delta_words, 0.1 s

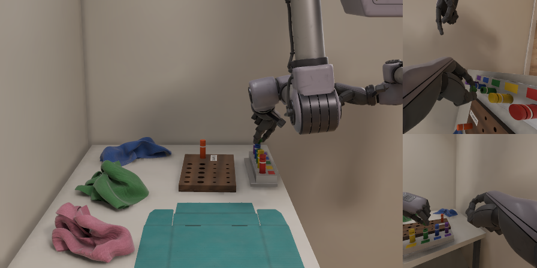R 376 358 1665, -76 63 -16, -56 -53 64, 0, tips 32 78 94, 26 110 122, 5 40 64, -11 38 59, -27 36 54. L 172 424 1561, -32 87 38, -61 12 -79, 4, tips 14 -33 124, 22 -60 126, 5 -44 65, -12 -42 57, -28 -40 52. Base. Camera 533, 0 25 97, 100 0 0

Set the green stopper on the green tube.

R right 0t500500500i500500500m500500500r500500500l500500500 L down 2 close 4t502492498i499508497m500500500r500500500l500500500
